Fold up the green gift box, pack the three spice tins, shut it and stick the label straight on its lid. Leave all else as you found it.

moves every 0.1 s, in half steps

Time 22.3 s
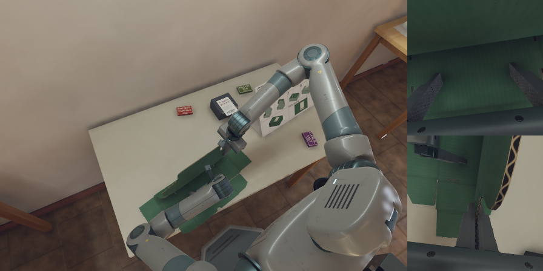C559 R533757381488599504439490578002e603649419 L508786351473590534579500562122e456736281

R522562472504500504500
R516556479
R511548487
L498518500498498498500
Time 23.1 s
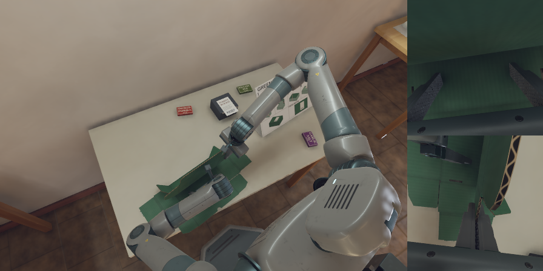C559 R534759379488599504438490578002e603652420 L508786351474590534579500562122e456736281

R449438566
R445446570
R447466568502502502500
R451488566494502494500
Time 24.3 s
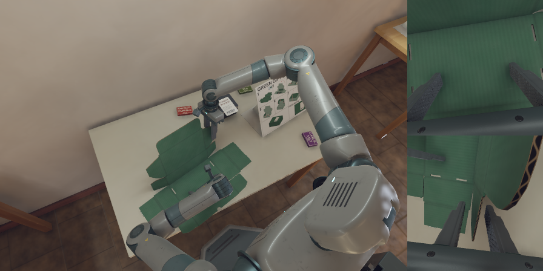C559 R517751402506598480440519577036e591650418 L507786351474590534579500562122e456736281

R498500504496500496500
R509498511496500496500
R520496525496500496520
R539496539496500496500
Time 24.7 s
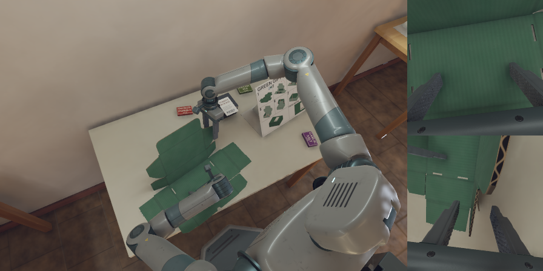C559 R518751404509597478440523577056e590651418 L507786351473590534579500562122e456736281

R554496550496500496510
R556496548498500498500
R551498536500500500500e545496507 L498516498
R546504504510500505500 L498506498
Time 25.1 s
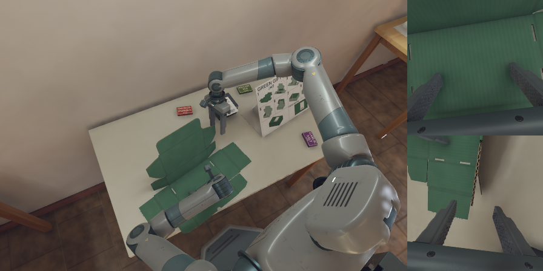C559 R527751411509597477440524576066e598652419 L507786351474590534579500562122e456736281

R548510468523500510500 L496496498498498498500
R556516425535500513500 L492490499494500494500
R564518393539498517496 L486484501489500491500
R562522365535498517500e538500503 L476484504483500485500
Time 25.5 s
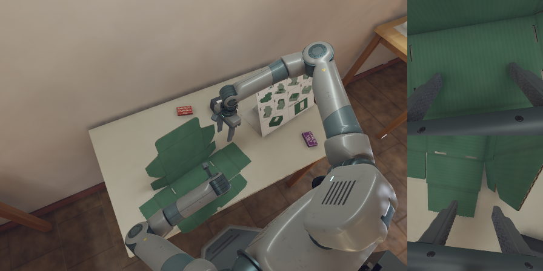C559 R536753401502600495439505579062e607647420 L506785352476592530579500562122e455736282

R554526347527498516504e508526503 L470486506477500482500
R541530336 L463494511468500476500
R531534333508500505506 L457498515466500473500
R525534332 L461504513468500474500
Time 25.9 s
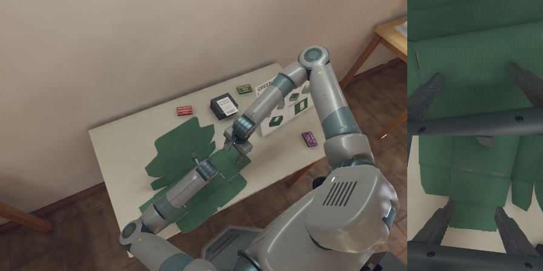C559 R542758379496600505438494578072e606651420 L501784353486598517579501562122e451731283

R523536334500500500505 L469510508474500480500e485476509
R516544348 L480516504483500485500e490486507
R510554369498500500503 L486520503489500491500
R502564398 L492524501
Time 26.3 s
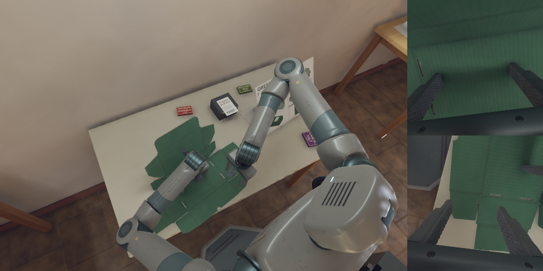C559 R545766353496600505438494578080e588663418 L497787355497600504579500561122e449728284

R496566426 L496524500
R494552454 L500520498
hold
hold
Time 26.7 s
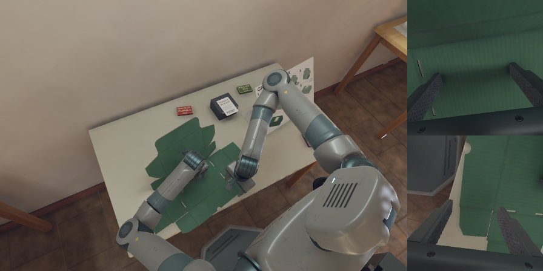C559 R544773346496600505438494578080e579675414 L496787355497600503579500562122e450728284

hold
R500500498
hold
R500508498
R500528500
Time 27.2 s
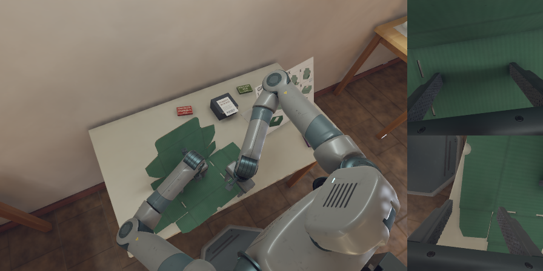C559 R544774345496600505438494578080e579676414 L496787355497600503579500562122e450728284

R500548502
R500558502e499538492
R498556504e499534492
R498548502e500528494
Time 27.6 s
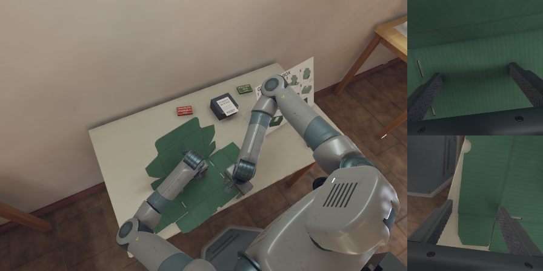C559 R544782346496600505438494578080e579681413 L496787355497600503579500562122e450728284

R498538504e502524494
R498528504e504518498 L502518496
R495516508e504510498 L504518494500502500500
R489508515 L503518492
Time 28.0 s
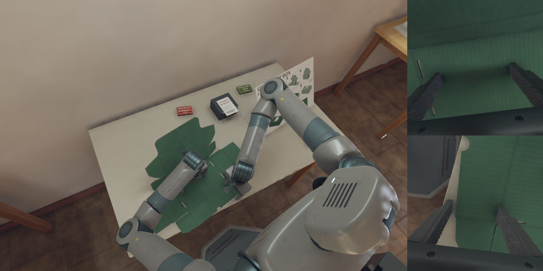C559 R544787346497600504438495578080e579684413 L496787355497600503579500562122e450728284

R485502519 L505518492500504500500
R485500519
R489496515
R493492511
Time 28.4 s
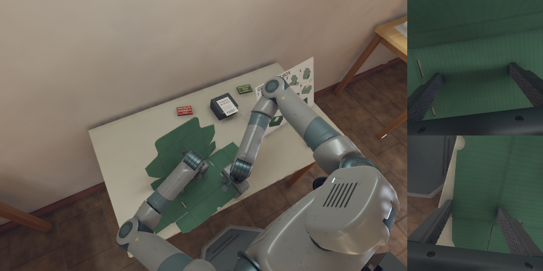C559 R543787348497600503438496578081e580683413 L496787355497600503579500561122e449728284

R496490504
R503492492
R507498487
R505506488
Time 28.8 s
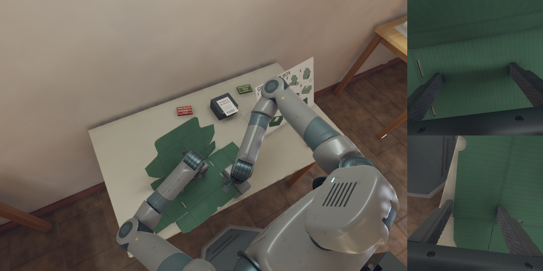C559 R543786347496600504438494578080e580684413 L496787355497600503579500561122e449728284

R502510498
R493508511
R489504517
R487502519
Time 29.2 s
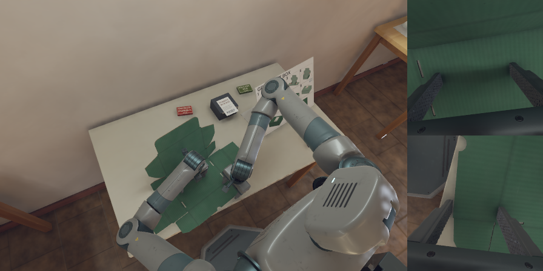C559 R543787348497600503438496579081e580684413 L497787355497600504579500561122e449728284

hold
R493500511
R493496511
R493492511
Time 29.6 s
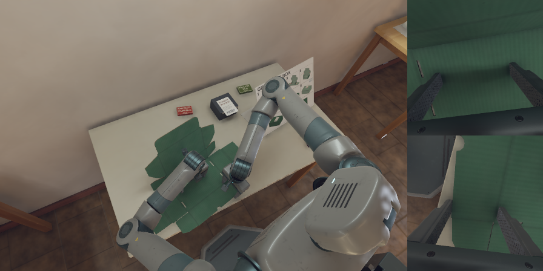C559 R543787348497600503438496579081e581683413 L497787355497600504579500561122e449728284

R493486511
R493478509
R491468511 L505518492500502500500
R487458513
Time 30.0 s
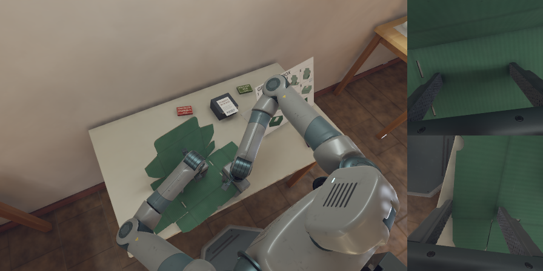C559 R542784349497600503438496578081e581681414 L497787355497600504579500561122e449728284

R482450521e505448512
R474444528496500506500e521440514
R469444535491500511500
R465448539485502515500
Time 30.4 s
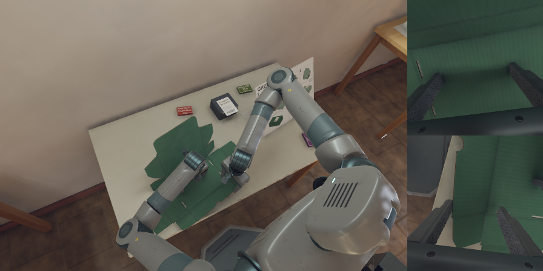C559 R540776352496600500437497578081e583673416 L496787355497600504579500561122e449728284

R460456547481502518500
R452466556478502522500
R449478562478502524497
R453492560482502523500
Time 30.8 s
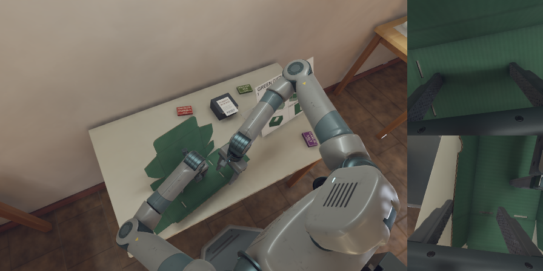C559 R534771358487599488438501578079e597667419 L496787355497600504579500561122e449728284

R458504555487502519490
R462516549
R465524545499500508490e504508500
R467530541e492512499
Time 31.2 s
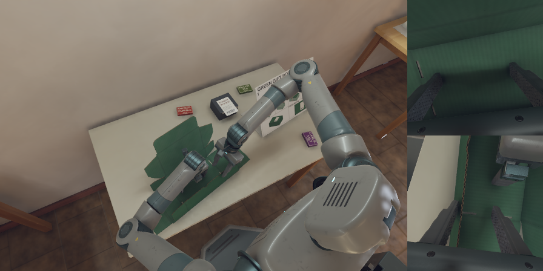C559 R528773366480596482438502578060e603667420 L496787355497600504579500561122e449728284

R471538538502500504496e484514497
R475546534
R478544528
R483532519
